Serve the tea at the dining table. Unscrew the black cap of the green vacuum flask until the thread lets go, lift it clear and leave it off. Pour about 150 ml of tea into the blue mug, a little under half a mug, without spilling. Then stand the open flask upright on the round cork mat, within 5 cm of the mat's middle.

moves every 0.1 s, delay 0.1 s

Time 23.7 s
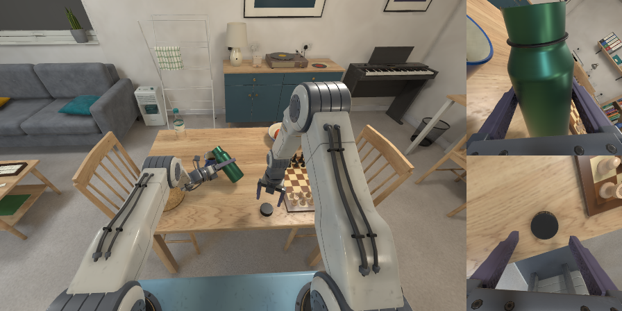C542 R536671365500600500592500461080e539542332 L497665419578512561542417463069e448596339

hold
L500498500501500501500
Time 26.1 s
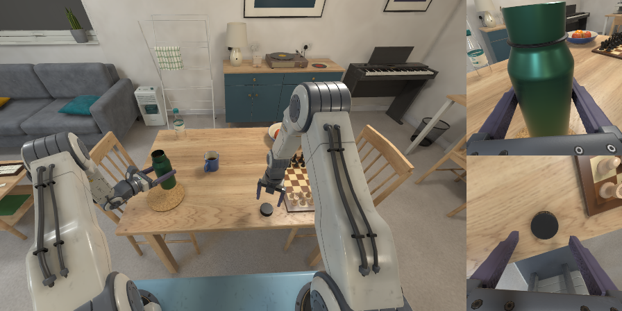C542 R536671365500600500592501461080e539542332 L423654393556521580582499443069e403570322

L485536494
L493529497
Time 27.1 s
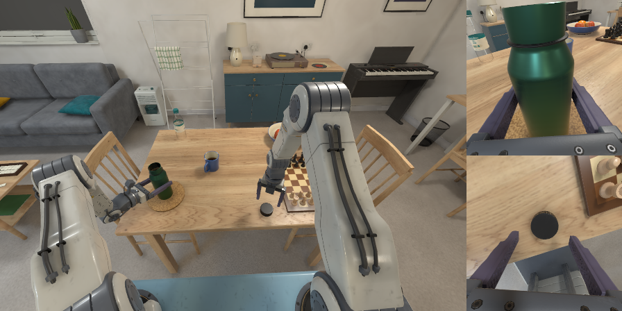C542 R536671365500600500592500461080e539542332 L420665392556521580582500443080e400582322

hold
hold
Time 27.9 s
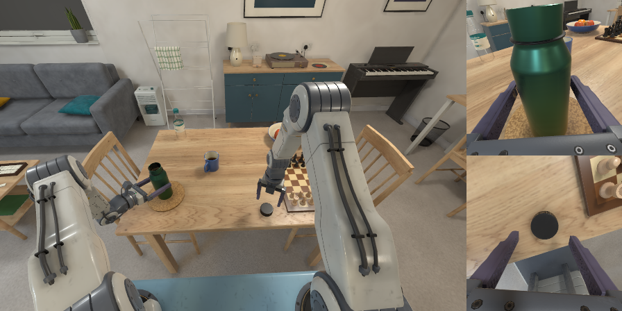C542 R536671365500600500592500461080e539542332 L417664388555521580582500443080e397581319

L476487465
L474480463
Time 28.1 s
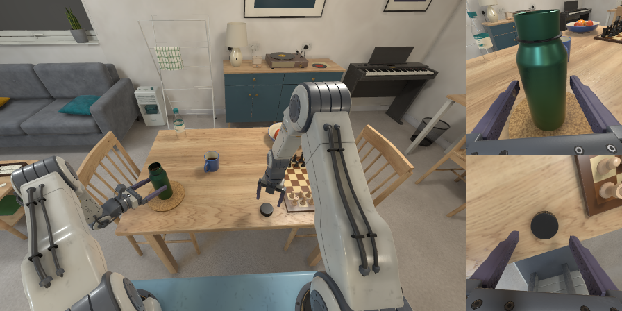C542 R536671365500600500592500461080e539542332 L412661381555521581582500443080e393578315

L475473463
L476466465
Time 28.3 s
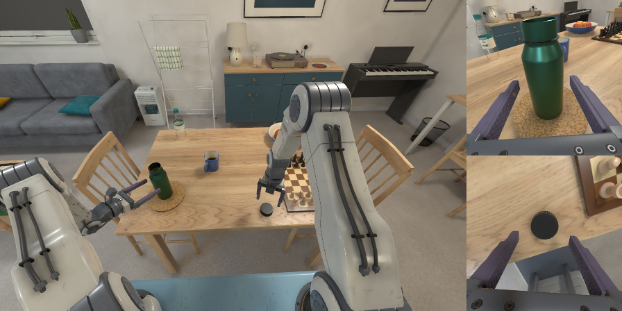C542 R536671365500600500592500461080e539542332 L409658376555521581582500443080e390574310

L479464469
L484470476
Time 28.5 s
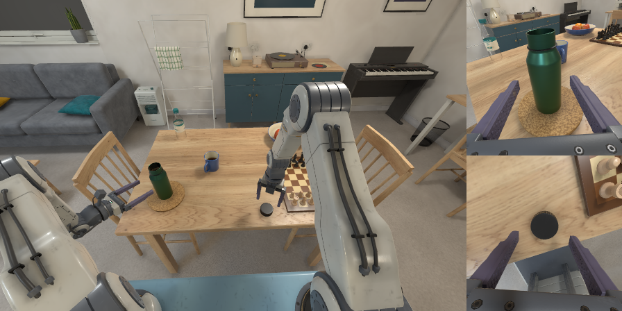C542 R536671365500600500592500461080e539542332 L405652370555521581583500443080e387568306

L490479484
L495488491
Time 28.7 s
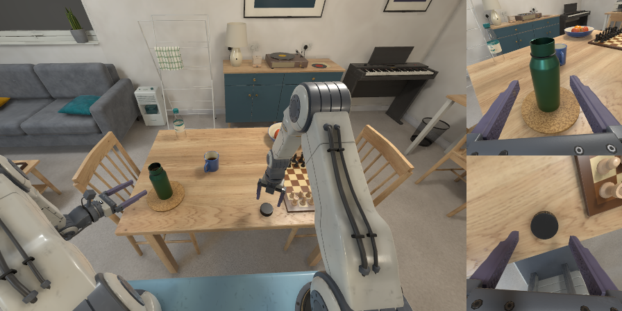C542 R536671365500600500592500461080e539542332 L403648367555522581582500443080e386564303

hold
hold
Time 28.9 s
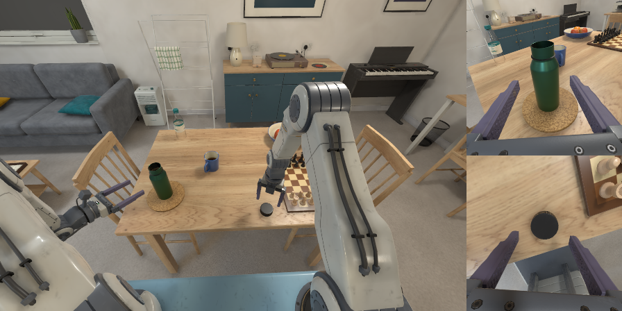C542 R536671365500600500592500461080e539542332 L402647366555521580582500443080e386563302

hold
hold
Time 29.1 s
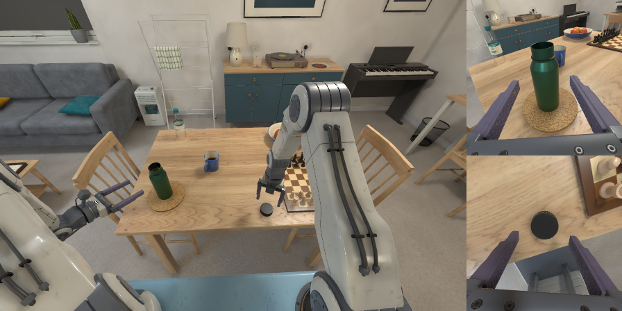C542 R536671365500600500592500461080e539542332 L402646366555521580582500443080e386563302

hold
hold
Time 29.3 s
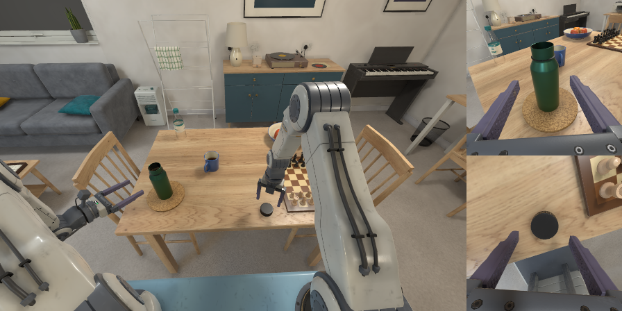C542 R536671365500600500592500461080e539542332 L402646366556521580582500443080e386563302

L500500500
hold
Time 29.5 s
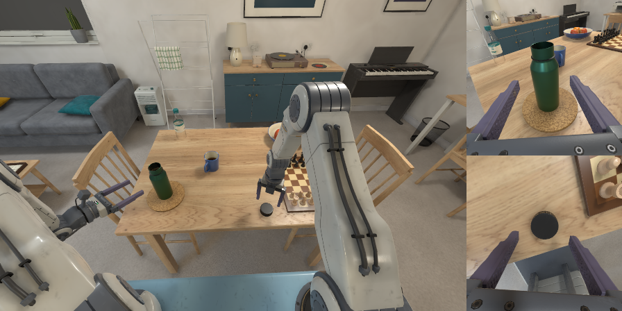C542 R536671365500600500592500461080e539542332 L402646366556521580582500443080e386563302

hold
hold
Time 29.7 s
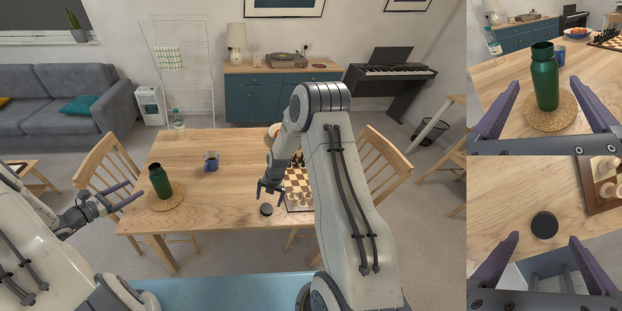C542 R536671365500600500592500461080e539542332 L402647366556521580582500443080e386563302

hold
hold
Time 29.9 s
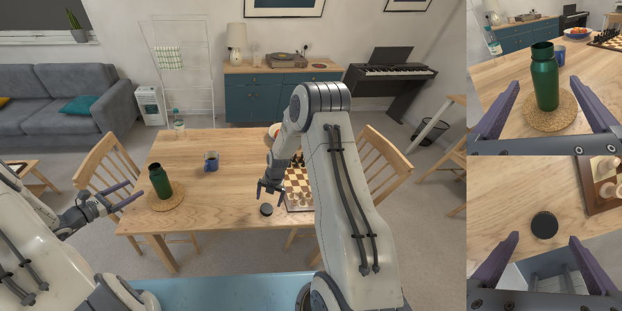C542 R536671365500600500592500461080e539542332 L402647366556521580582500443080e386563302

hold
hold
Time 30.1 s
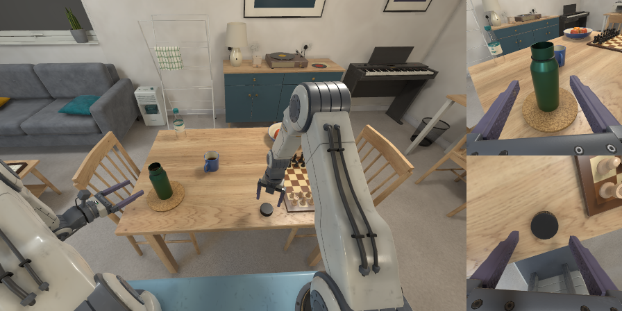C542 R536671365500600500592500461080e539542332 L402647366556521580582500443080e386563302

hold
hold
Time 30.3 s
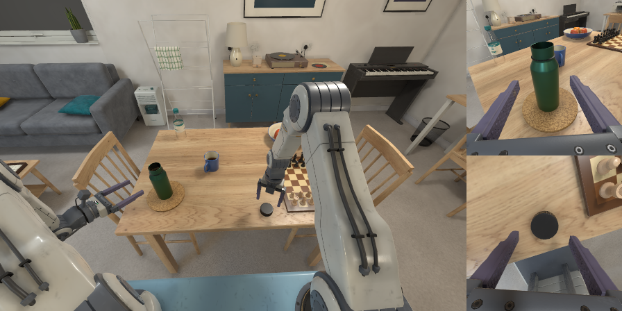C542 R536671365500600500592500461080e539542332 L402647366556521580582500443080e386563302

done
